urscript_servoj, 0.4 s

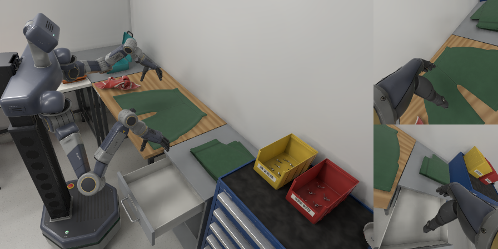R joints 59 53 -57 116 42 -98 26, 473 -264 980, 0 0 -100, 100 0 0, 96, tips 15 -12 123, 21 106 124, 4 106 125, -13 107 122, -28 104 102. L joints 46 75 -52 98 53 -98 32, 544 245 1067, 0 0 -100, -100 0 0, 96, tips 15 12 123, 21 -106 124, 4 -106 125, -13 -107 122, -28 -104 102. Torso joints 555. Base. Camera 322 -1134 1857, 26 73 -63, 96 -27 8
servoj([1.0355, 0.9226, -0.9941, 2.0212, 0.7312, -1.7184, 0.4486]) # right
rq_move(0) # right
set_thumb([0.015, -0.012, 0.123]) # right
set_index([0.021, 0.106, 0.124]) # right
set_middle([0.004, 0.106, 0.125]) # right
set_ring([-0.013, 0.107, 0.122]) # right
set_little([-0.028, 0.104, 0.102]) # right
servoj([0.8102, 1.3094, -0.9111, 1.7057, 0.9288, -1.7135, 0.5540]) # left
rq_move(0) # left
set_thumb([0.015, 0.012, 0.123]) # left
set_index([0.021, -0.106, 0.124]) # left
set_middle([0.004, -0.106, 0.125]) # left
set_ring([-0.013, -0.107, 0.122]) # left
set_little([-0.028, -0.104, 0.102]) # left
set_torso([0.555])
set_base([0.000, 0.000, 0.0000])

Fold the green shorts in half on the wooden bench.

servoj([1.0395, 0.9213, -0.9929, 2.0266, 0.7329, -1.7202, 0.4479]) # right
servoj([0.8114, 1.3103, -0.9098, 1.7119, 0.9297, -1.7171, 0.5572]) # left
set_base([0.074, 0.066, 0.0313])
